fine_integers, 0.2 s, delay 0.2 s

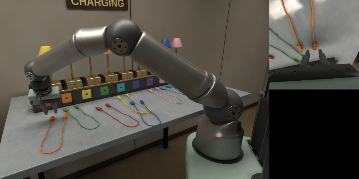R 723 -13 48, 21 -36 -91, 86 50 0, 29. Base. Camera 177 584 377, 24 -92 -32, -97 -25 -3
72300,-1311,4751,13724,23825,-3007,2889,0,0,0

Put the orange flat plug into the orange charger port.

72536,-1199,1714,13841,23774,-3051,2889,-17,-14,4
